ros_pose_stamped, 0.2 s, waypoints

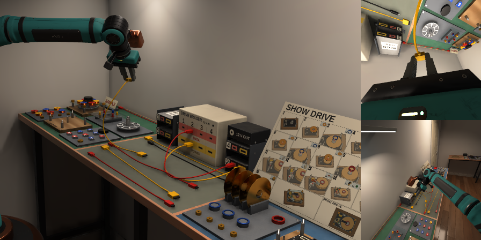R 485 -421 263, 54 21 -82, -36 93 1, 22. Camera -761 -1619 576, 77 58 -27, 61 -79 3
pose: {position: {x: 0.4849, y: -0.4207, z: 0.2635}, orientation: {x: -0.172, y: 0.937, z: 0.057, w: 0.298}}
gripper: {position: 0.0223}

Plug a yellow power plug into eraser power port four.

pose: {position: {x: 0.4737, y: -0.4870, z: 0.2320}, orientation: {x: -0.124, y: 0.945, z: 0.036, w: 0.299}}
gripper: {position: 0.0004}
